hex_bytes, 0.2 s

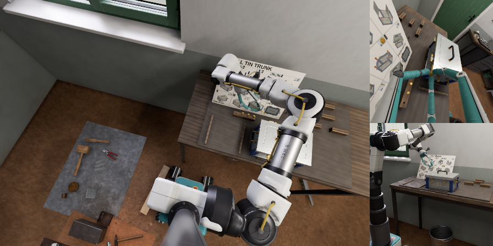R 376 852 411, 64 64 -44, -49 -11 -87, 8, tips 0 -11 199, 8 5 199, -9 5 199. Base. Camera 1051, 0 93 36, 100 0 0

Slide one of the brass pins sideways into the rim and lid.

72D7D59138109A4841FFF800800800800800800800800800800800800
